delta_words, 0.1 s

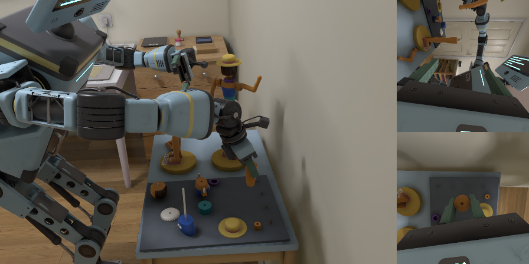R 121 589 823, 37 92 10, 28 -1 -96, 31. L -100 499 1341, -15 6 -99, -22 -97 -3, 110. Base. Camera 741, -2 49 87, 100 5 0

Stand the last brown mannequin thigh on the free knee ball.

R left 38 up 20 away 35 ccw 8 tipleft 1 close 2 L right 0 B500500500
